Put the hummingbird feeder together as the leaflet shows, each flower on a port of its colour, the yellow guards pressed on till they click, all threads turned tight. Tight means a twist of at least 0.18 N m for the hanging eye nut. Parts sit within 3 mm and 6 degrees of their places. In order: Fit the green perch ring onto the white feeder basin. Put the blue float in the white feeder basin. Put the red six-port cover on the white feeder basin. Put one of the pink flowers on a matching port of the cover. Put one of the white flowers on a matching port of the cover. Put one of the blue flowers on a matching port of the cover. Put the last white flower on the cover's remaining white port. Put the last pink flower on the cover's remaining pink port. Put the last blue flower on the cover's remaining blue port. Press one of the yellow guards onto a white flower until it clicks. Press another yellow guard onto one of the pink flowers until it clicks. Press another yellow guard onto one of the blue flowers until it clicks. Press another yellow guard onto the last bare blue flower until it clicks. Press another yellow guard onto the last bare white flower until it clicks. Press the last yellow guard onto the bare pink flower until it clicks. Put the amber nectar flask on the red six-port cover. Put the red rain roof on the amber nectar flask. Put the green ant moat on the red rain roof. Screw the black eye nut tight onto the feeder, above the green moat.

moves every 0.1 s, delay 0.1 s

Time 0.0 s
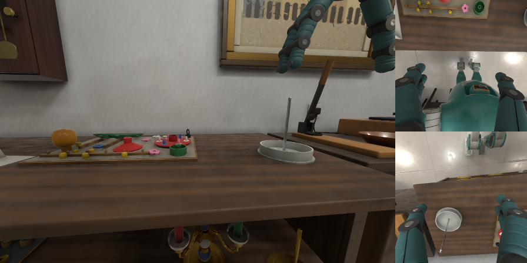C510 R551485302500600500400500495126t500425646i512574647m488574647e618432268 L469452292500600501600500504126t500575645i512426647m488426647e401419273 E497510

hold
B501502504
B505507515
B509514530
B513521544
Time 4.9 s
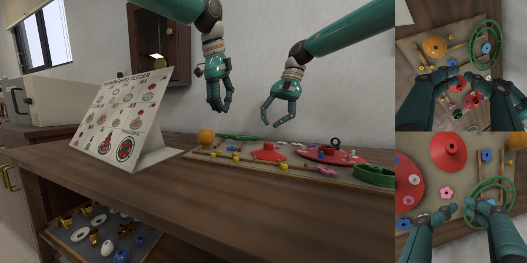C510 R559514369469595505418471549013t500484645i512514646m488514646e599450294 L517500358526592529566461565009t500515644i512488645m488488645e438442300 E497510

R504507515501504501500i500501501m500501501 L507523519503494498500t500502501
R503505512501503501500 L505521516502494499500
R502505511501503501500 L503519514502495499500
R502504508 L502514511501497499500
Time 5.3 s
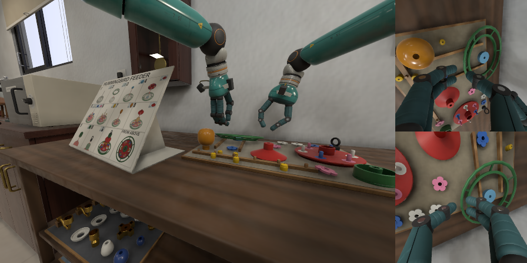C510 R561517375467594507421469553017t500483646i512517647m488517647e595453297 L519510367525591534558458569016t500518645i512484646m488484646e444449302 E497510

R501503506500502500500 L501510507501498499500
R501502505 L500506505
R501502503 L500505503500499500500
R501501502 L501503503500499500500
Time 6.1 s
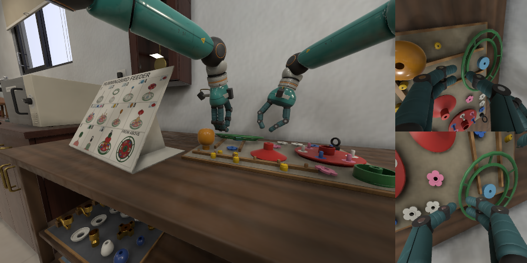C510 R561518379467594508423468556017t500483646i512516647m488516647e592456300 L520515370525590536555456571016t500518645i512484646m488484646e447454303 E497510

hold
hold
R499508501501499500500 L504507502501499500500
R498516502 L507513504501498500500
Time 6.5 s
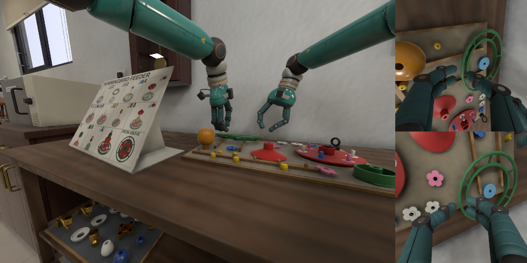C510 R561519379467594509423468555017t500483646i512516647m488516647e592456300 L520515371525590536555456571016t500518645i512484646m488484646e447454303 E497510

R497519503500499500500 L508517506
R496517503500499500500 L507515506
R495514501 L505512504
R497509501 L503508503
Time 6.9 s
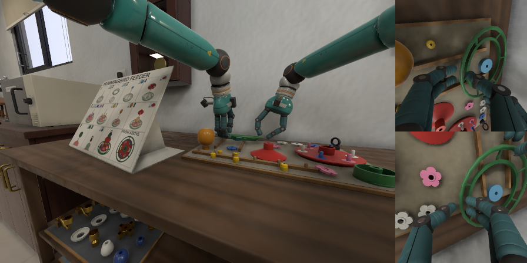C510 R561526378466594508422468554017t500483646i512516647m488516647e593459299 L525521371524590537554456572016t500518645i512484646m488484646e454458301 E497510

R499505501 L502506502
R499503500 L501503502
R499502500
hold
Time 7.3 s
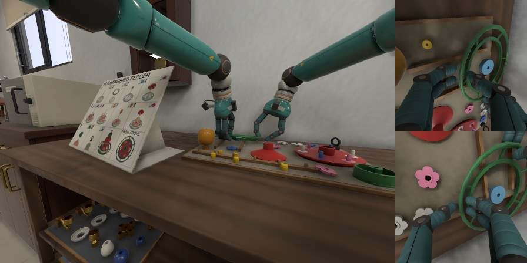C510 R559529380466594509422467554017t500483646i512516647m488516647e590461301 L524524374524590537554456572016t500518645i512484646m488484646e454461302 E497510

hold
L500500500
Rt500504500i500495500m500495500 Lt500496500i500504500m500504500
R500499500t500505500i500494500m500494500
Rt500505500i500494500m500494500 Lt500495500i500505500m500505500
R500499500t500505500i500494500m500494500 Lt500495500i500505500m500505500
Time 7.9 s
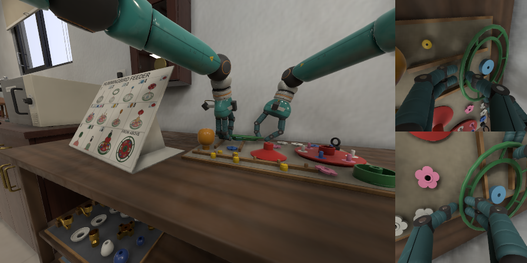C510 R559529380467594509422467554011t500485646i512513647m488513647e590461302 L524524374524590537554456572011t500515645i512486646m488486646e454461302 E497510

Rt500505500i500494500m500494500 Lt500496500i500505500m500505500
Rt500502499i500498499m500498499 Lt500495500i500505500m500505500
Rt500506497i500495497m500495497 Lt500498499i500501499m500501499
Rt500510495i500493496m500493496 Lt500494497i500504498m500504498
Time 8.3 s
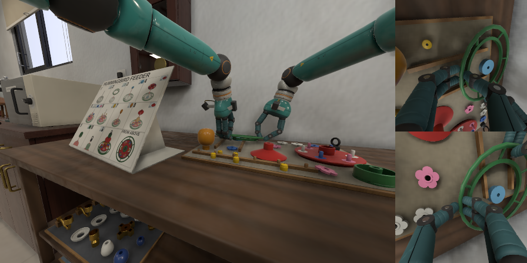C510 R559528380467594509422467554005t500488646i512510648m488510648e590461302 L524524374524590537554456572004t500512646i512490647m488490647e454461303 E497510

R500499500t500511495i500492496m500492496 Lt500490495i500507496m500507496
R499494500501500500500t500511495i500491496m500491496 L499496499502500500500t500489495i500508497m500508497
R499488500503500499500 L499490498503500499500i500508497m500508497
R500478499505500498500m500492497 L499482498505499497500
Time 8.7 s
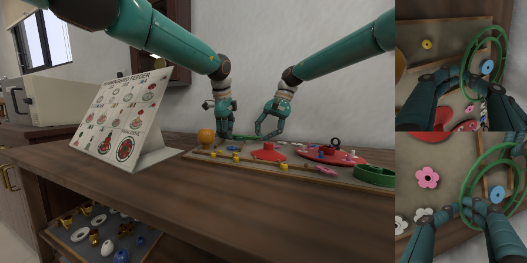C510 R561527378467594509422467554003t500489645i512509647m488509647e592460300 L525523372524589538554455571002t500511645i512491646m488491646e455460301 E497510

R499470498506500497500 L498476498506499497500
R498462498507499496500e508472488 L497468498507500496500
R496457498508499496500 L495463497507499496500
R491455499506497497500 L491460496505497497500
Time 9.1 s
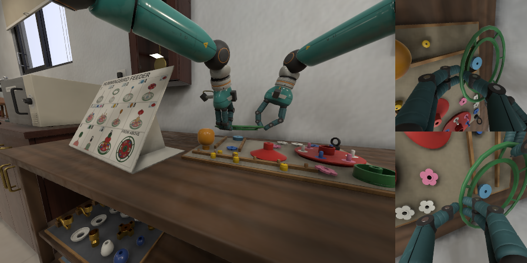C510 R560515378471594517421466550003t500489645i512509647m488509647e596451296 L525512371528584546551447567002t500511645i512491646m488492646e449452301 E497510

R488456501503496498500 L488459495503496499500
R484458503501495499500 L485459495502495500500e487471491
R482459503500494500500 L483460496501494500500e488472490
R481461503500493500500 L483461495500494500500
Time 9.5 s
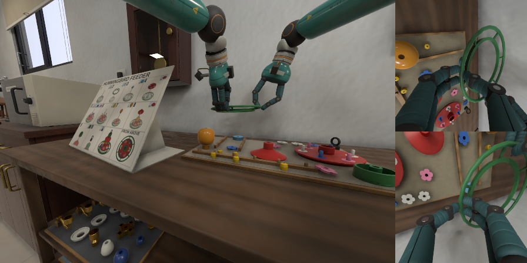C510 R555495378473594521417466544003t500489645i512510647m488509647e594442294 L520495369527581552546441566002t500511645i512491646m488492646e442440298 E497510

R481465503500493500500 L483465495499494500500
R482476503500494500500 L484475496499494500500
R484485503500495500500 L486485496500495500500
R491493501 L492494497500497500500
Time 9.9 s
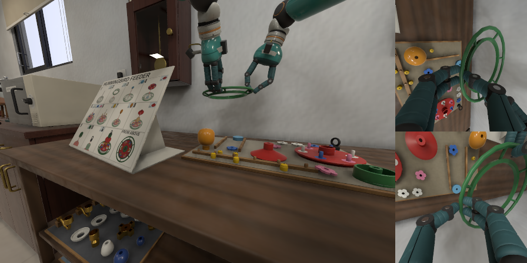C510 R545482381470594518413466536003t500489645i512510647m488509647e583439299 L511481369523581554540441571002t500511645i512491646m488492646e435432296 E497510

R497498500
hold
hold
hold
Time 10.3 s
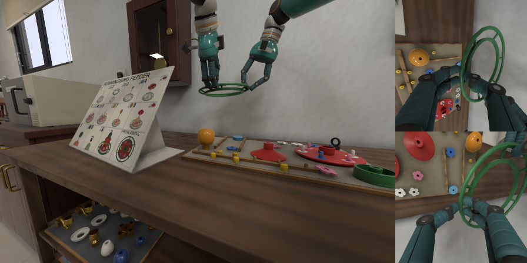C510 R543480381470594518412466534003t500489645i512510647m488509647e580438300 L509479368522581555538441572002t500511645i512491646m488492646e434430295 E497510

hold
B499499497
B496498489
R501500500 B491496478
B486493466
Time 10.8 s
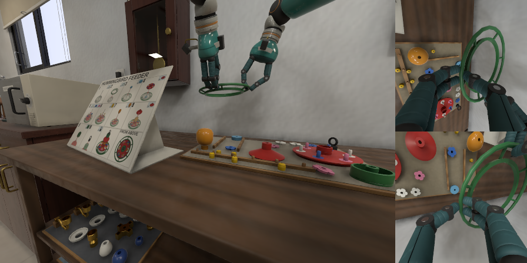C510 R546480379470594518413466534003t500489645i512510647m488509647e583438297 L512479366522581555538441572002t500511645i512491646m488492646e437430293 E497510

B482491456
L501499499 B479489446
B476488437
B473487431
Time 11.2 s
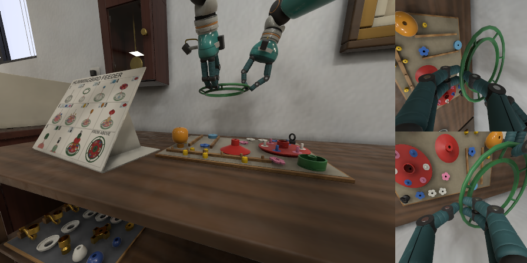C510 R556478378470594518413466536003t500489645i512510647m488509647e591436295 L522477366523581554539441571002t500511645i512491646m488492646e445428294 E497510

B470487427
B469486424
B469486422
B470486423
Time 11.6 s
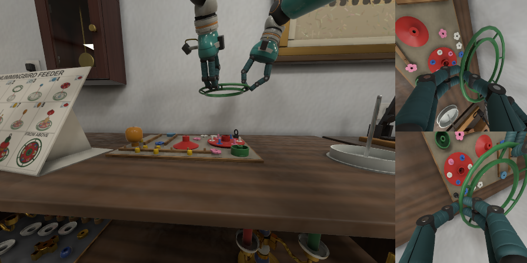C510 R556478376470594519414465537003t500489645i512510647m488509647e591436293 L522477364523581554540441570002t500511645i512491646m488492646e444428293 E497510

Lm500506498 B470487425
B472487429
B474488434
B477489441
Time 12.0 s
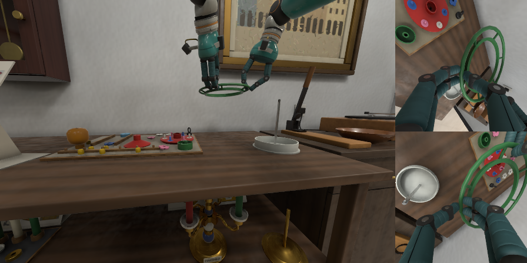C509 R554476377470594519414465536003t500489645i512510647m488509647e589435295 L520475366523581554540441571002t500511645i512491646m488492646e442426294 E497510

B480491450
B485492461
B489494472
L499501501500500500500 B494497483
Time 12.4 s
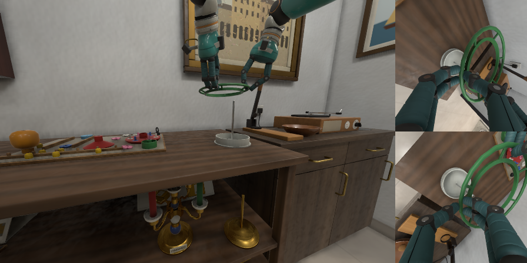C510 R551478378470594518413465535003t500489645i512510647m488509647e587436296 L517477366522581554539441571002t500511645i512491646m488492646e440428294 E497510

hold
hold
hold
hold
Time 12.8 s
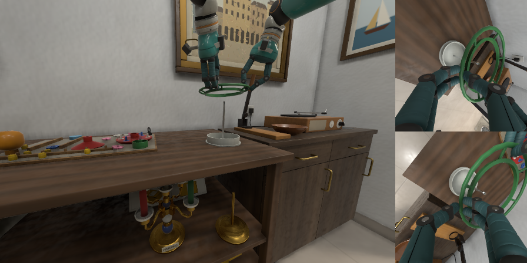C510 R548480381470594518413465534003t500489645i512510647m488509647e585438299 L514479368522581555538441571002t500511645i512491646m488492646e439430296 E497510

hold
Ri500491497m500491496
hold
hold
R500510499 L500510499
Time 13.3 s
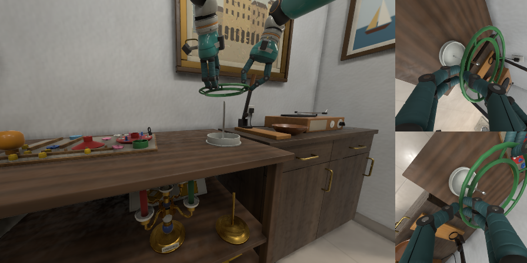C509 R549473377470594518412466534003t500489645i512510647m488509647e586431296 L515472364521581555538441572002t500511645i512491646m488492646e440423291 E497510

R500522499501500500500 L500521499501500501500
R501532499502500501500 L500532499502500501500
R501538499502500501500 L501539498502500501500
R501543499502500501500 L500543498502500501500
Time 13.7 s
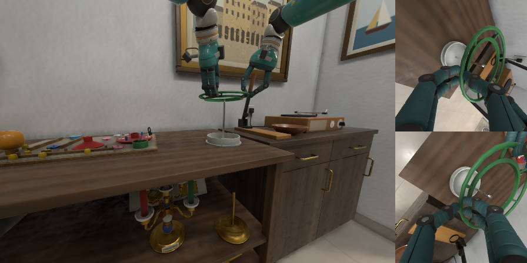C509 R549481377470593519412465533003t500489645i512510647m488509647e591434295 L515480364521580556538441571002t500511645i512491646m488492646e440426292 E497510

R500544499502500501500 L500544498502500501500
R500543498502500501500 L500543498502500500500
R501539498502500501500 L500539498502500500500e504513505
R501531499502500501500 L500531498
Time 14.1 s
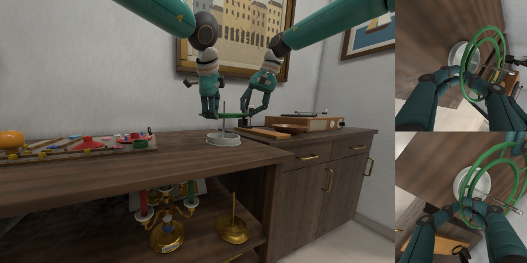C509 R549500377468592521413463532003t500489645i512509647m488509647e597441295 L515499364520579558539439569002t500511645i512491646m488492646e440433295 E497510

R500523499 L500523498501500501500
R500515500501500500500 L500515499
R500509500 L500509499
R500504500 L499504500
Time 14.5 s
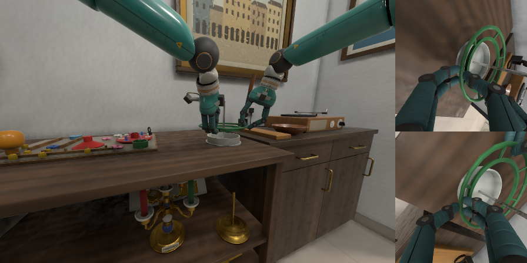C509 R547515381467592523413461531003t500489645i512509647m488509647e598450300 L514514367519578560538438569002t500511645i512491646m488492646e441441300 E497510

hold
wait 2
R501500500
L500500500
R502504503 L501504502
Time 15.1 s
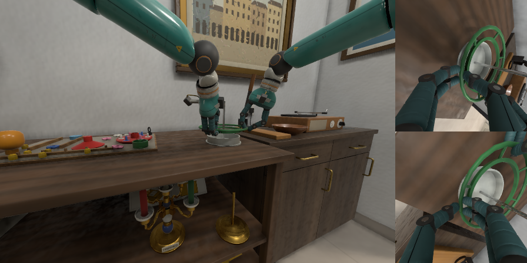C509 R547516381467592523413461530003t500489645i512509647m488509647e598450300 L514515367519578560538438569002t500511645i512491646m488492646e441442300 E497510

R503507505 L503508505
R504510506 L503510506
R503510505 L502510504501500500500
R502511503 L501511502
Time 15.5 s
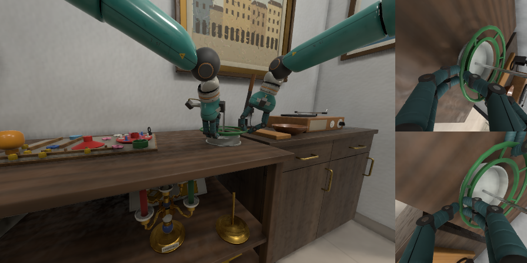C509 R548520383467592523413461530003t500489645i512509647m488509647e597452301 L515519369519578560538438569002t500511645i512491646m488492646e443444301 E497510

R501511501 L500511501
R501512500 L500512500
R500511500 L500512500
R500511500 L499511500
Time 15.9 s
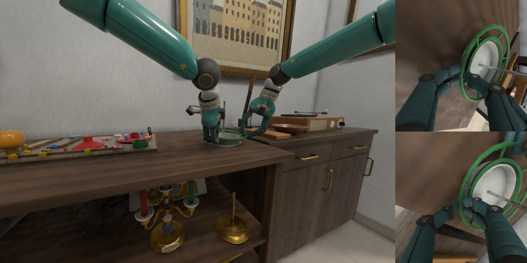C509 R549525383467592523413461530003t500489645i512509647m488509647e597455302 L515524370519577561538438568002t500511645i512491646m488492647e444448302 E497510

R500509500 L499509499
R500506500 L500506499e502501500
R500504501 L500504499e502499500
hold
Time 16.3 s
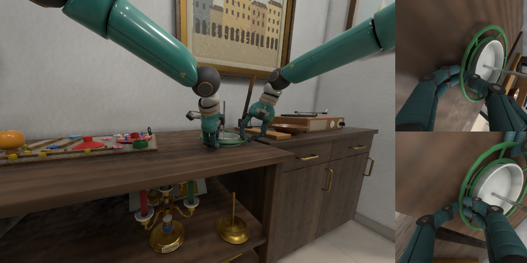C509 R550523379467592523413461531003t500489645i512509647m488509647e597452297 L517523366519577560539438568002t500511645i512491646m488492646e446445299 E497510

hold
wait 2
Rt500507497i500493497m500493497 Lt500492496i500506497m500504498
Rt500503499i500498499m500498499 Lt500497499i500502499m500502499
Rt500499500i500501500m500501500 Lt500501500i500499500m500499500
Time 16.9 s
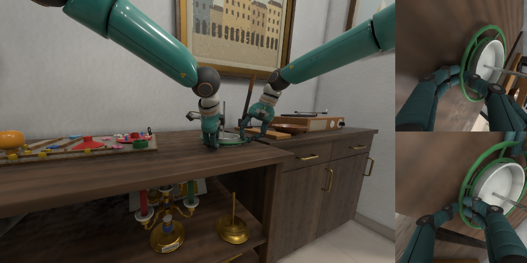C509 R549528383467592523413461530003t500489645i512509647m488509647e596457302 L515527370519577561538438568002t500511645i512491646m488492646e445450302 E497510

Rt500498500i500502500m500502500 Lt500502500i500498500m500498500
Rt500497500i500503500m500503500 L500500500t500503500i500497500m500496500
Rt500496500i500504500m500504500 Lt500504500i500496500m500495500
Lt500502500
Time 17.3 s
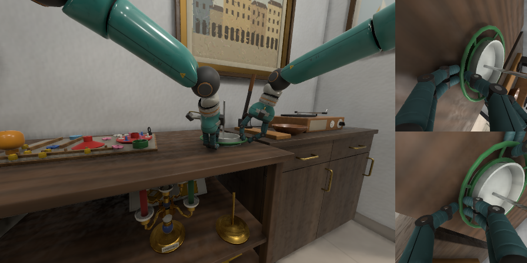C509 R549528383467592523413461530008t500487645i512512647m488512647e596457302 L515527370518577561538438568007t500513646i512489647m488490646e445450302 E497510

Rt500499500i500503500m500503500 L500500500t500501500i500497500m500497500
Lm500498500
Rt500499500 Lt500501500
Rt500499500
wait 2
R502495498 L499496497m500499500
R504489497 L497491493
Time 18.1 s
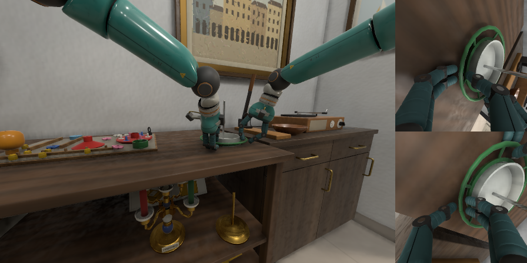C509 R549528383467592523413461530015t500483645i512516647m488516647e596457302 L515527370518577561538438568014t500517646i512485647m488485646e445450302 E497510

R505483496 L495486489499500500500
R505479495 L492484487497500501500
R504469497 L479483485493499503500
R501459499e500479494 L467483484488498504500
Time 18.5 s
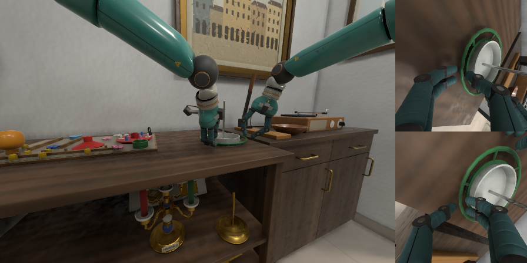C509 R551522382467592523413461530015t500483645i512516647m488516647e599454300 L513522366518579559539439569015t500517646i512485647m488485646e441445301 E497510

R499454500 L457483482486496504500
R499454501500500500500 L451482480485495504500
R499462501 L449483479486495504500e463483486
R499472500 L449483480487495504500e464484484
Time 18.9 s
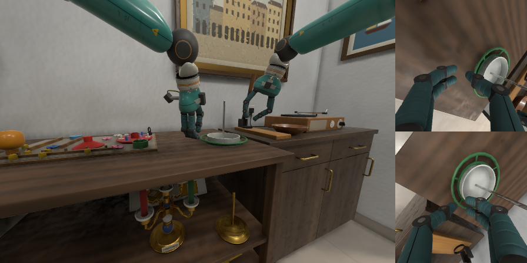C509 R551503382467592523413461530015t500483645i512516647m488516647e598445298 L496515357511589544537455581015t500517646i512485647m488485646e428438297 E497510

R499484500 L449482480488495503500e464488483
L449483479488495502500e463491481
L449483479489494502500
L449483480489494502500
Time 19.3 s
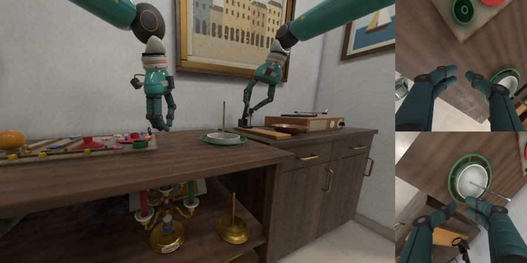C509 R552491377468592524413461531015t500483645i512516647m488516647e598438293 L475503344505596528533472590015t500517646i512485647m488485646e412427286 E497510

L449482480489494502500
L448483480490494501500
L449483479491494501500
L449483479492494501500e471498472
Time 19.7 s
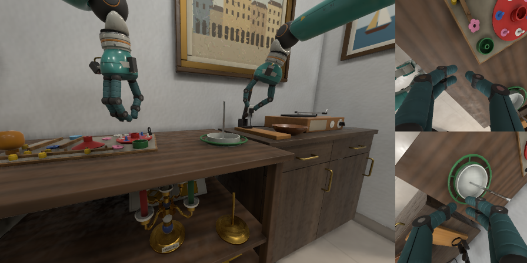C509 R552491377467592524413461531015t500483645i512516647m488516647e598438293 L452496335502599514525486596015t500517646i512485647m488485646e397426276 E497510

L449483480493494501500e473498470
L450483480494494500500
L453485481495495500500
L458486483496495501500
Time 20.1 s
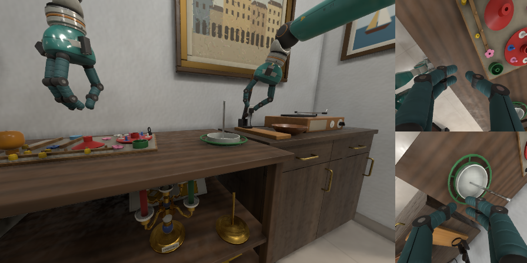C509 R551495382467592523413461530015t500483645i512516647m488516647e597442298 L429493329501600504516496599015t500517646i512485647m488485646e384431266 E497510

L468489487497496501500
L478493491498497500500
L488496495
hold
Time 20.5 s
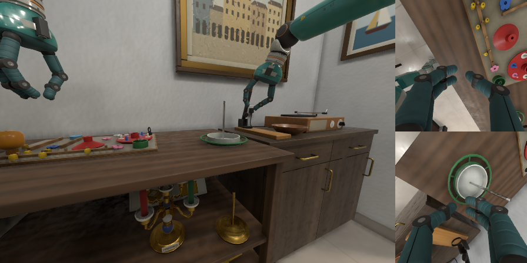C509 R551495382467592523413461530015t500483645i512516647m488516647e597442298 L415488322501600500510500600015t500517646i512485647m488485646e377433257 E497510

hold
hold
B503499499
B511494496
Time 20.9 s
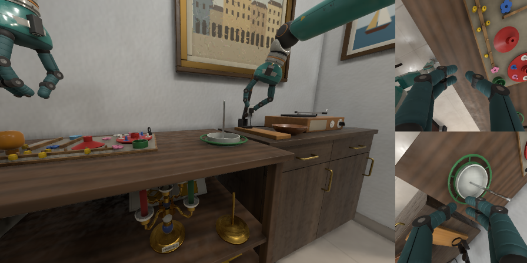C509 R551495382467592523413461530015t500483645i512516647m488516647e597442298 L414488322501600500509500600015t500517646i512485647m488485646e377433256 E497510

B523488491
B535482487
B544477483
B551474481
